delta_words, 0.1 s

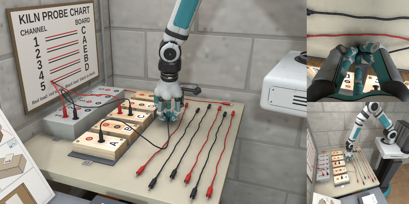R 52 447 969, 0 99 15, -95 4 -30, 15, tips 0 -14 146, 20 -7 147, 12 17 147, -6 9 146, -12 -6 152. Base. Camera 468, 0 38 93, 100 0 0

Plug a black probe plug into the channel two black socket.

R right 4 down 13 near 4 tipnear 1 close 15t500512493i482507489m490485490r510486489l522509481 B500500500
